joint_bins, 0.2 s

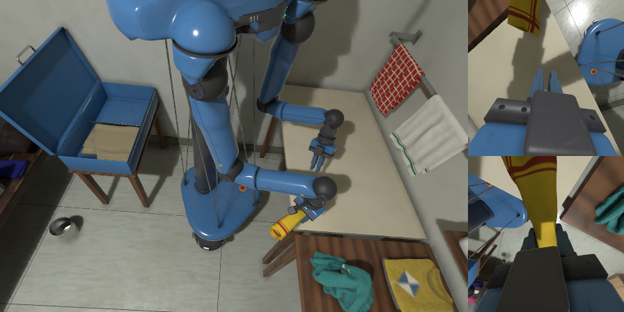R joints -19 11 103 0 -114 -59, 465 -79 377, 0 0 -100, 98 -21 0, 38. L joints -1 -11 130 20 -103 -84, 399 133 409, 24 -34 -91, -97 1 -26, 14. Torso joints 691. Base. Camera 431 -558 1215, -32 49 -81, 74 66 10

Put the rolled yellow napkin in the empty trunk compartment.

128 128 128 128 128 128 92 128 128 128 128 128 128 37 128 126 127 124
